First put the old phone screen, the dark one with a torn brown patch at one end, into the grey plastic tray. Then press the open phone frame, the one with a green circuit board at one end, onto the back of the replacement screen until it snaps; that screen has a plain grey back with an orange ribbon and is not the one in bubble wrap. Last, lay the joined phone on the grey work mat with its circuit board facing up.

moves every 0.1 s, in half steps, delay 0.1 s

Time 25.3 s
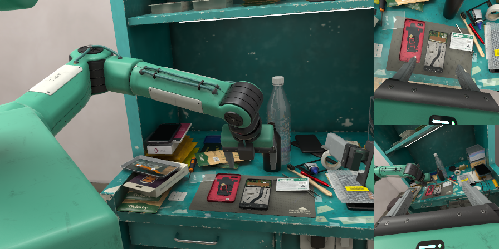C519 R554553361503512599597524495110e558609237 L528603456515586549596500471088e438538469

L497498499
hold
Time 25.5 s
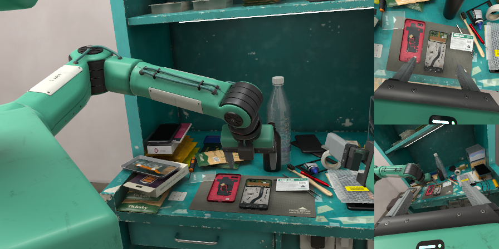C519 R554553361503512599597524495110e558609237 L528604456515586549596500471088e438538469

hold
hold
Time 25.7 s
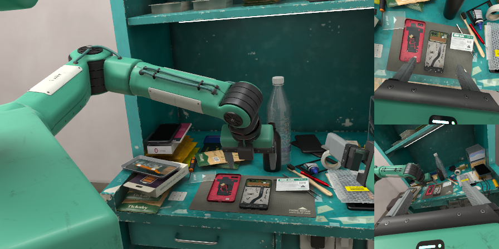C519 R554553361503512599597524495110e558609237 L528603456515586549596500471088e438538469

hold
hold
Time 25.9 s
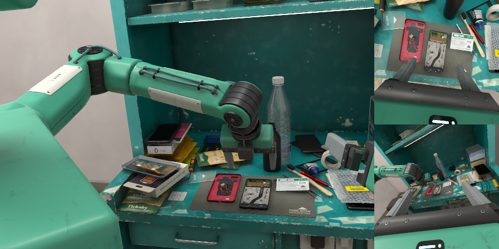C519 R554553361503512599597524495110e558609237 L528603456515586549596500471088e438538469

hold
hold
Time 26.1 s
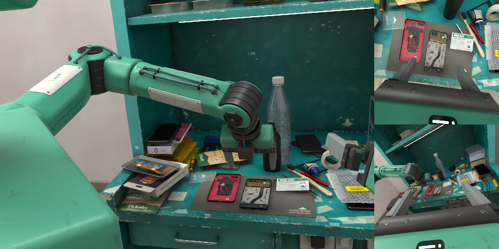C519 R554553361503512599597524495110e558609237 L528603456515586549596500471088e438538469

done
